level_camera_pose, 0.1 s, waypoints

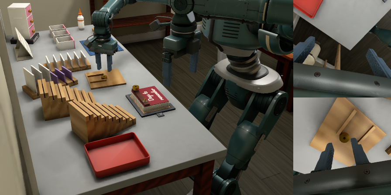R -175 600 1273, 0 100 1, -93 -1 38, 38. L 98 424 852, 0 100 -1, 67 1 74, 110. Base. Camera 1464, 0 51 86, 100 0 0
R456650568500600501407499538038 L524606463500600499567501574110 B500500500

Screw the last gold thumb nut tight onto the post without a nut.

R455653570500600501405499531038
